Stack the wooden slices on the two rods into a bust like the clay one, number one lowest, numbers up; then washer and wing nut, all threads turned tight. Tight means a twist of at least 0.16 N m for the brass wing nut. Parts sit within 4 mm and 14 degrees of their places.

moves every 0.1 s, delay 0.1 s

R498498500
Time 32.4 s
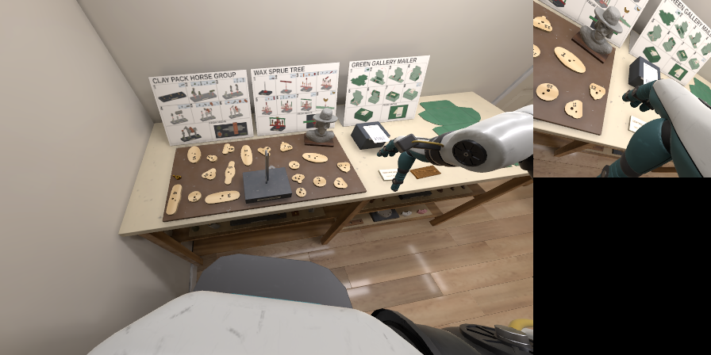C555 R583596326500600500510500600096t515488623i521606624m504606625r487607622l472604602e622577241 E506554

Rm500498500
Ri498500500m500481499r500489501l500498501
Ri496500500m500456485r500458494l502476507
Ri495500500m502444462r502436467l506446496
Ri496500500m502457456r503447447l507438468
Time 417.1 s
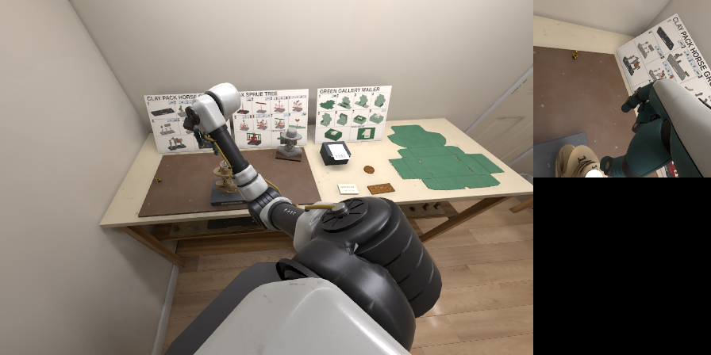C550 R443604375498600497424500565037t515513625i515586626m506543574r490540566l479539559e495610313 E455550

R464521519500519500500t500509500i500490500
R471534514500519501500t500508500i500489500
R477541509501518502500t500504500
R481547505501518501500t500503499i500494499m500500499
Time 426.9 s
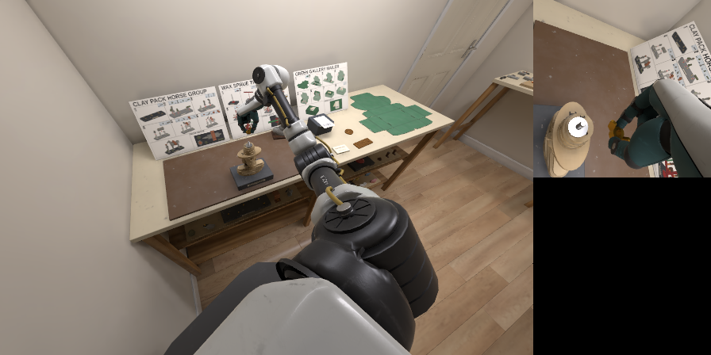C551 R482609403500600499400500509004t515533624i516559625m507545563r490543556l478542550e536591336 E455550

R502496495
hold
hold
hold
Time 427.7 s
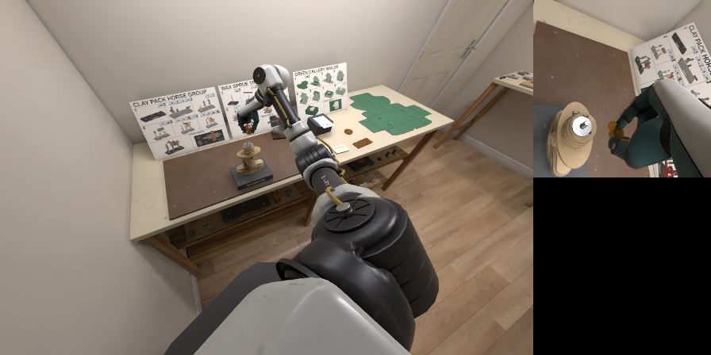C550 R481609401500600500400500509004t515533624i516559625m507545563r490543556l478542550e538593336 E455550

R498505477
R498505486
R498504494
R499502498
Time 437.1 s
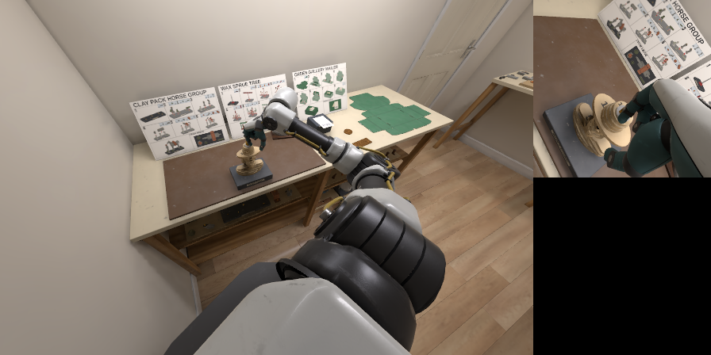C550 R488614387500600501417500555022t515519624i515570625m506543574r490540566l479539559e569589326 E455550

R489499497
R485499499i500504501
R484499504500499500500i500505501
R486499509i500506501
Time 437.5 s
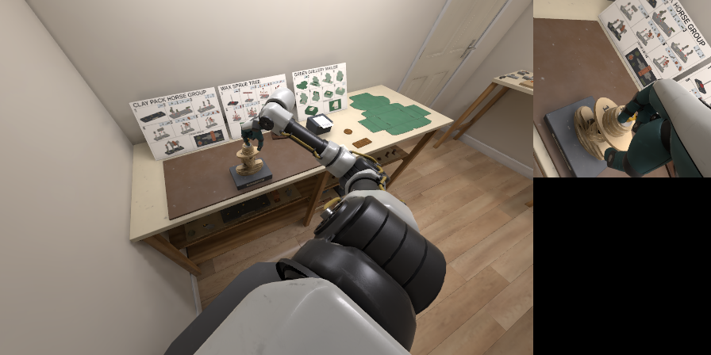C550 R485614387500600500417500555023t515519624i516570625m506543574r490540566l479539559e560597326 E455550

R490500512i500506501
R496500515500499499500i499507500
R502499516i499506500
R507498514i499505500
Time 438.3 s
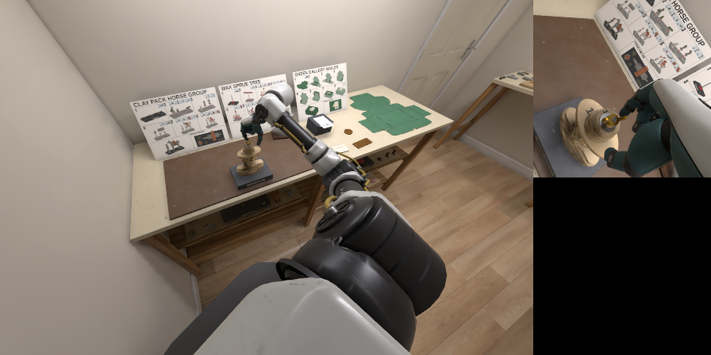C550 R487614395500600500415500553028t515519624i516580626m506543574r490540566l479539559e558595328 E455550

R513498489501500500500i499495499
R507498484i500493499
R502498481500499500500i501492499
R496498482i501492500
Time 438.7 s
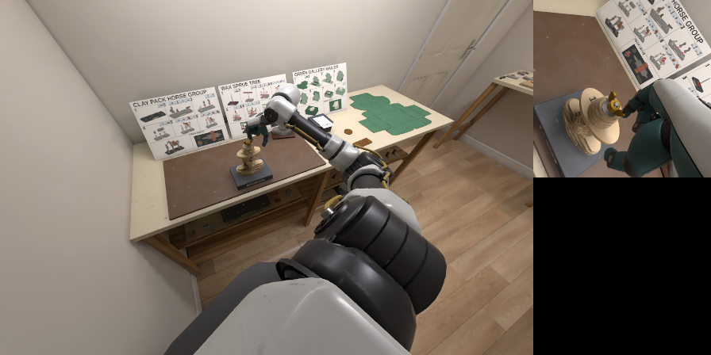C550 R491614391500600501415500553027t515519624i514579625m506543574r490540566l479539559e570587327 E455550

R491498484i501492500
R486499488i501493500
R483499492i501495500
R483500499500498500500i501498500
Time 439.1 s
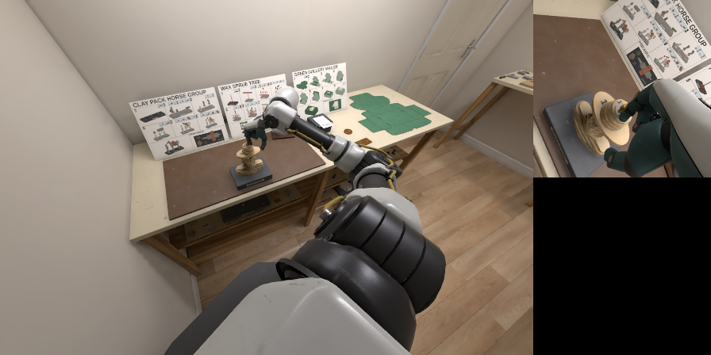C550 R488614387500600500415500552023t515519624i514571625m506543574r490540566l479539559e566592326 E455550

R484500505i501501500
R487500510i501504500
R490500513i500506500
R496500514500499500500i499508501
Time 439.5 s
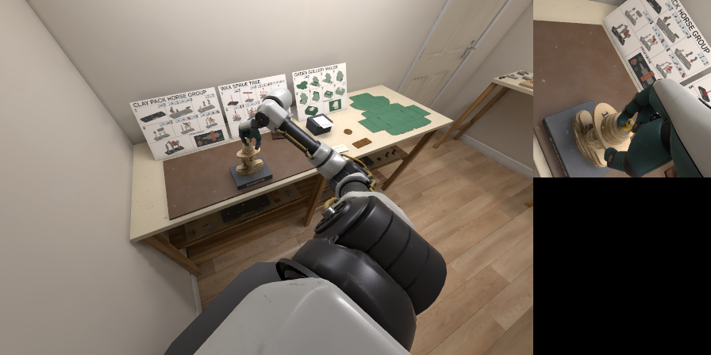C550 R483614389500600501414500551021t515519624i516567624m506543574r490540566l479539559e557598327 E455550

R502499514i499509501
R506499511i498508501
Ri498507501
R502498502
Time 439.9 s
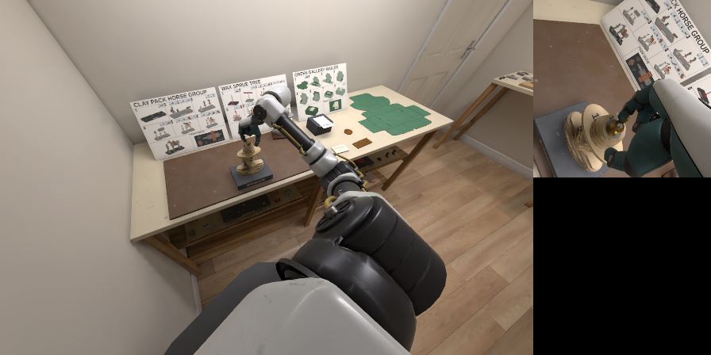C550 R484614394500600500413500550026t515519624i516576625m506543574r490540566l479539559e554599329 E455550

Ri499501500
Ri499499500
Ri499498499
R498498499i499497499
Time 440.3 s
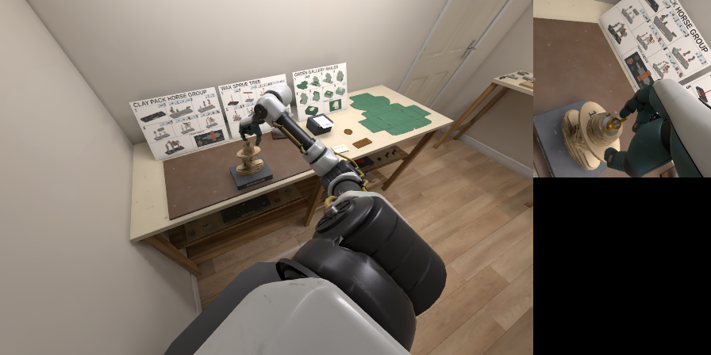C550 R484614394500600500413500550027t515519624i515579626m506543574r490540566l479539559e554599328 E455550

R495497499i499496499
R492496499i500496500
R491496499i500496500
R492497499i501498500
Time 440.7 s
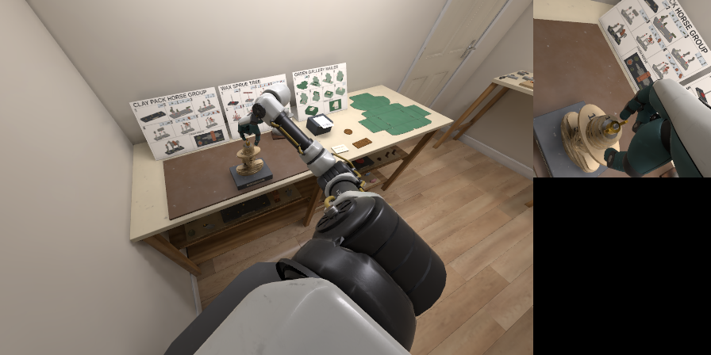C550 R482614394500600500413500550025t515519624i514575625m506543574r490540566l479539559e549600329 E455550

hold
hold
hold
Rt501510500i500490500
Rt501503500i500498500
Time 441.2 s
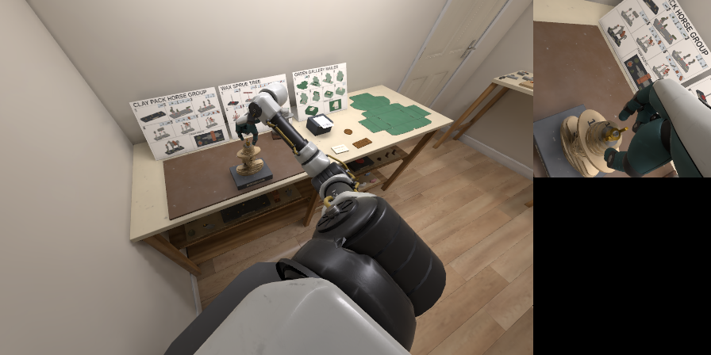C550 R480614394500600500413500550025t515519624i515574625m506543574r490540566l479539559e548601329 E455550

Rt500502500i500498500
Rt500503500i500496500
Ri500496500
Rt500504500
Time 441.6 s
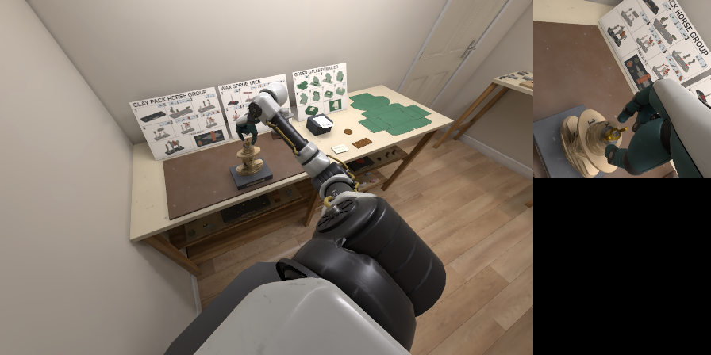C550 R480614394500600500413500550017t515524624i515569625m506543574r490540566l479539559e548601329 E455550

Rt500504500i500496500
Rt500503499i500496499
Rt500502500i500497500
Rt500503499i500497499
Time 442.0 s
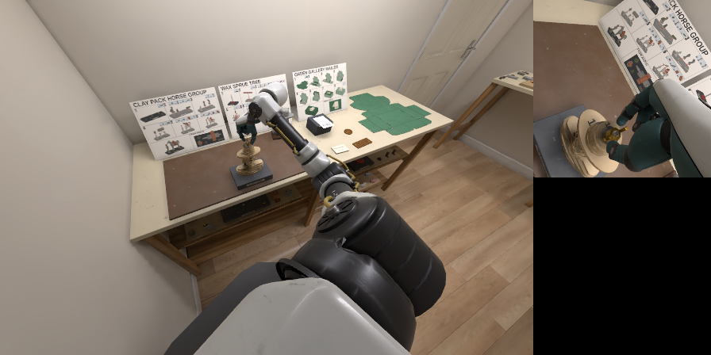C550 R480614394500600500413500550009t516529624i516564625m506543574r490540566l479539559e548601329 E455550

Rt499500501i499500501
Rt500503499i500497499
R500498499500504500500t500499501i500501501
R500498499500511500500i500501500
R499498499500518500500
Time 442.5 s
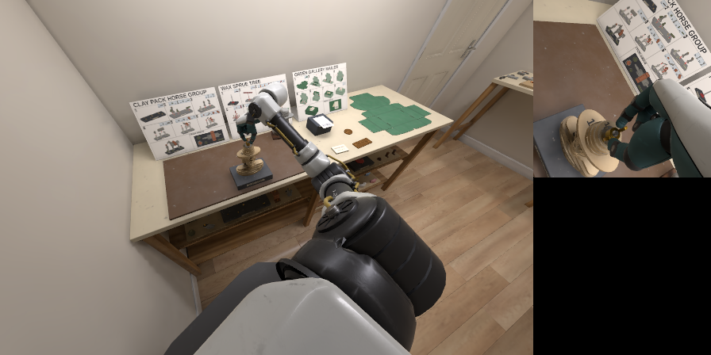C550 R481613395500600500417500556008t515530624i516563626m506543574r490540566l479539559e547602328 E455550

R499498498500521500500
R499498498500522500500
R500499498500522500500
R500499499500521500500t501501500
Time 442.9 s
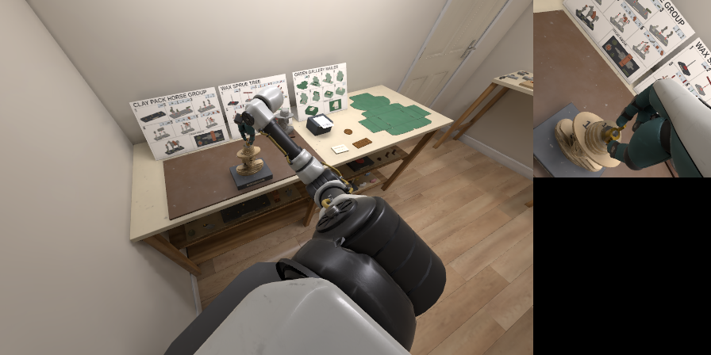C550 R481613395499600500437500578010t514529625i516564625m506544574r490540566l479539559e542607325 E455550

R499498499500521499500i499499500
R499498499500521499500t501501499
R499498499500522499500
R500499499501522499500t502502499
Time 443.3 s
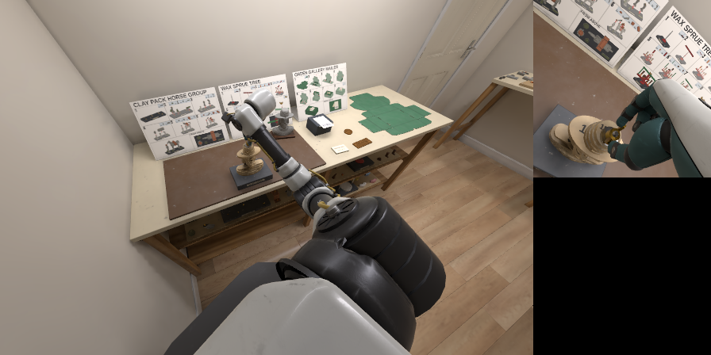C550 R480613395500600500459500591010t513529624i515564626m506544574r490540566l479539559e535610323 E455550

R500498498501522499500t503503500
R501498498500521500500t504503500
R501498498500521500500t505503500
R501498499500521500500t507504499
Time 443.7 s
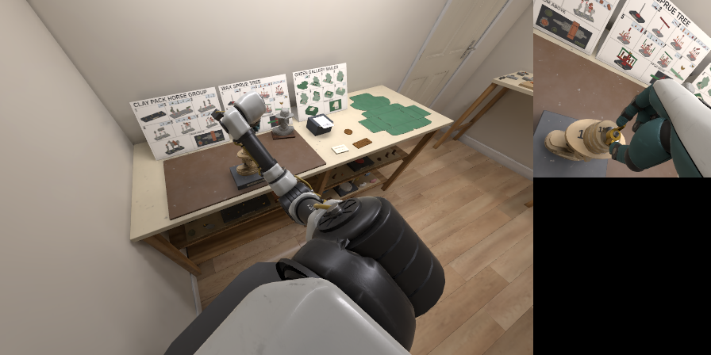C550 R481613395499600500487500599010t511528624i516564626m506544574r490540566l479539559e524614320 E455550

R500498498500520499500
R500498498500519499500t508504499
R500498498500517499500t509505500
R499498499501515500500t510505500i498498499
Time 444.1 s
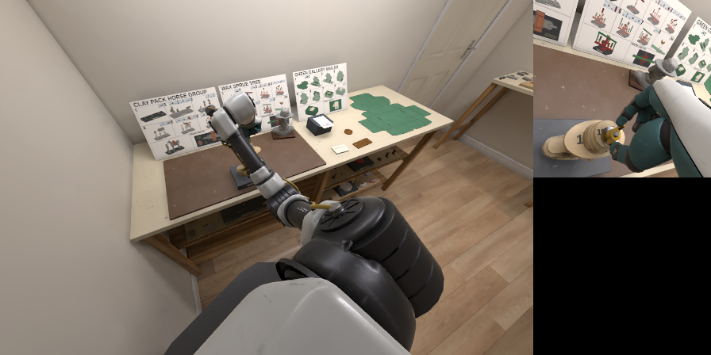C550 R481613395500600500516500599011t510528624i516565626m506544574r490540566l479539559e513614318 E455550

R500498499500513500500t512505500
R500498498500510500500
R500498498500506499500t516506499
Rt517506499i497498499
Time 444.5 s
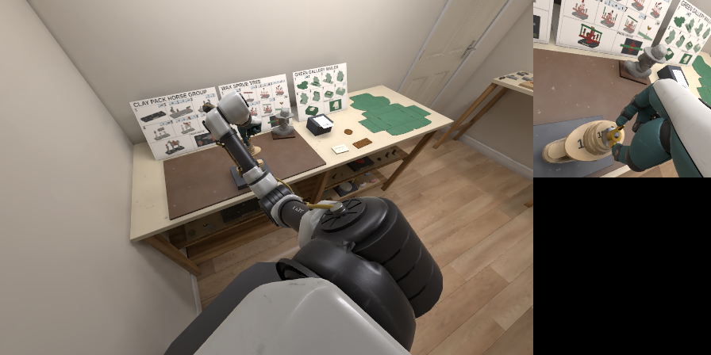C550 R480613395500600500528500596011t507528624i516564626m506544574r490540566l479539559e509613317 E455550

Rt519507499
Rt520507499
Rt522507499i497497499
Rt523508499
Rt524508498i496497499
R501498498500496500500t525509498
R502498498500490500500t526509498
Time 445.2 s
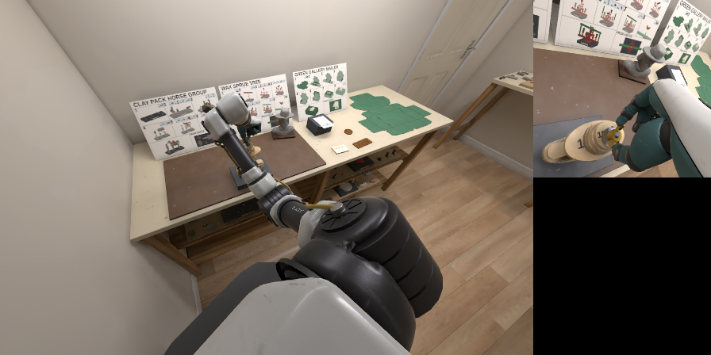C550 R480613395500600500527500596010t507529624i516565626m506544574r490540566l479539559e509613317 E455550

R502498498500486500500t527509497i497496499
R502498498500485500500t526510497
R502498498500483500500
R501498498500482500500t523506496i496501498
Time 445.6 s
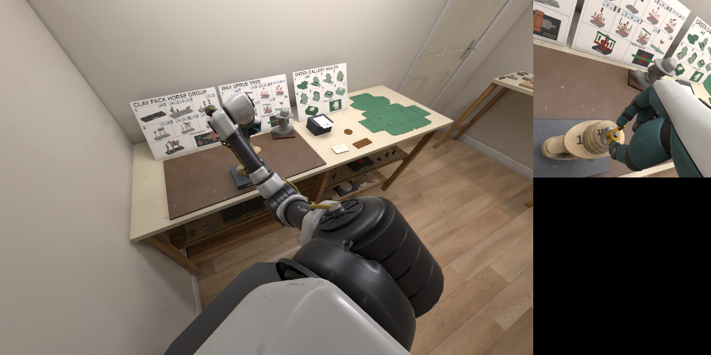C550 R481613395500600500505500600011t514528625i515564626m506544574r490540566l479539559e517614319 E455550

R500498498500484500500t522499497i496509499
R499498499500486500500t519497497i495510499
R498498499500487501500t516495497i495511499
R497497499500488501500t508498498i497506499
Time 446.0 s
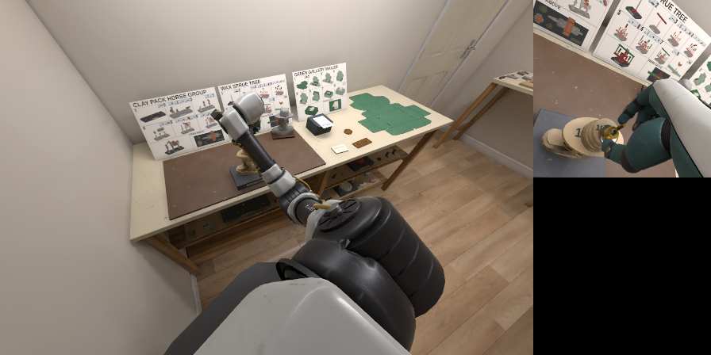C550 R481613395501600500481500598018t532525623i514573625m506544574r490540566l479539559e524613320 E455550

R499493499500492500500t491494502i500501500
R500486498t485490503i501504501
R500480498t485479503i501515501
R500476498t488474501i501523500
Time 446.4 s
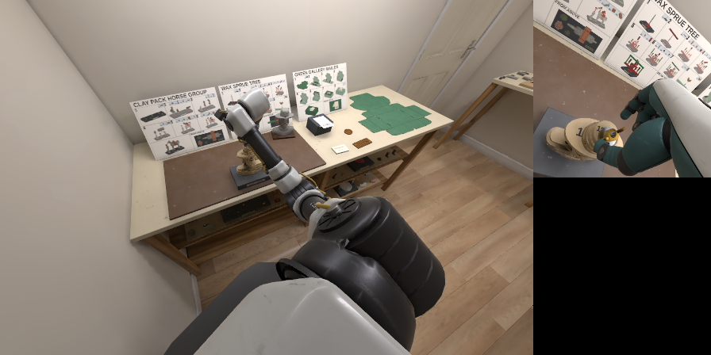C550 R481611395500600500472500596026t528520624i514577625m506543574r490540566l479539559e527612322 E455550

R499471499t493476499i501521499
R499466499t496483498i501515498
R500466498
R500471498t499496499
